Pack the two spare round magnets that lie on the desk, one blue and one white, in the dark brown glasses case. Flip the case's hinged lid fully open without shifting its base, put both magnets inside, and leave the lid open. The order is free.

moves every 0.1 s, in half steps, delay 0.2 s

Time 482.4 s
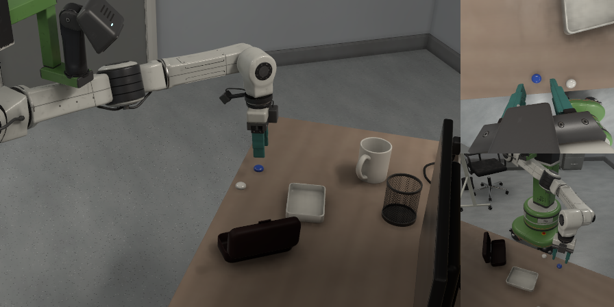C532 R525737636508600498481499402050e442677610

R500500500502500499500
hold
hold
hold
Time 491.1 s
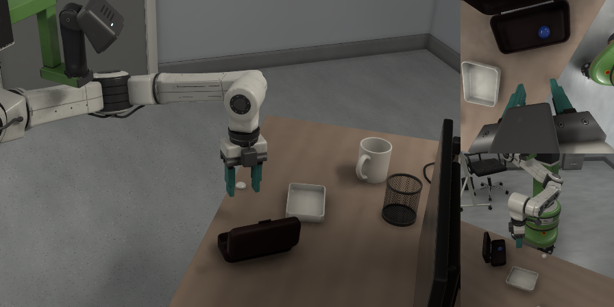C532 R512731585501600495405500468050e434684615

R502514600504500502500
R501524583
R499532554504500499500
R500536526
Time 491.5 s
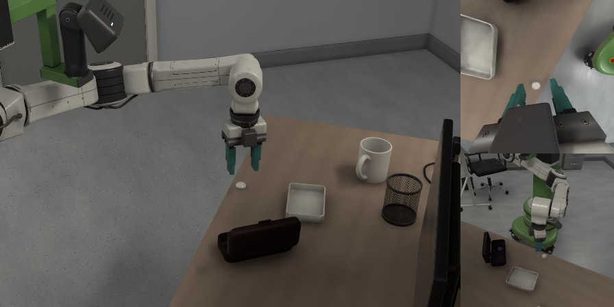C532 R512732609500600498405500468050e430681618

R501528507
R500514500500500500500
hold
hold
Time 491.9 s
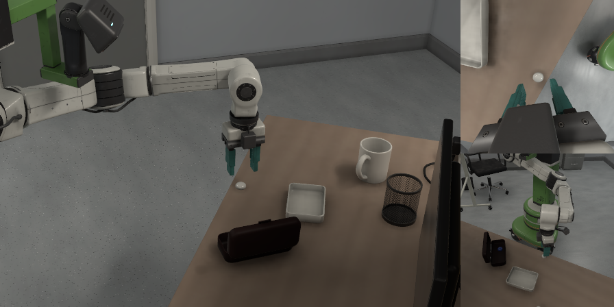C532 R512739616500600500405500468050e429684618

hold
hold
hold
R500498497
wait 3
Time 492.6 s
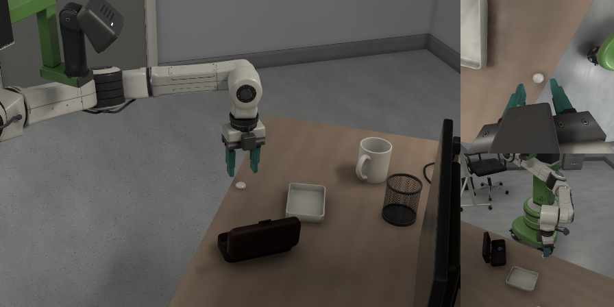C532 R512740616500600500405500468050e429684618

R498516501
R497532502
R497540502
R497538500
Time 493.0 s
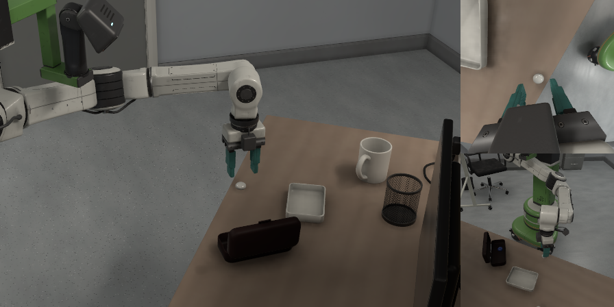C532 R512740616500600500405500468050e429685618

R497534500e499510498
R500522500
R500510500
hold
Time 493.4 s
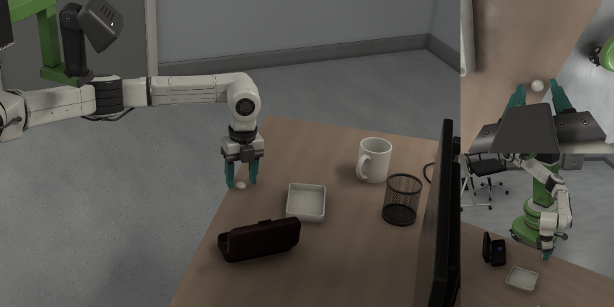C532 R512749616500600500405500468050e429689617

hold
hold
R498500501500500500460
R498500501500500500460
R500498500500500500460
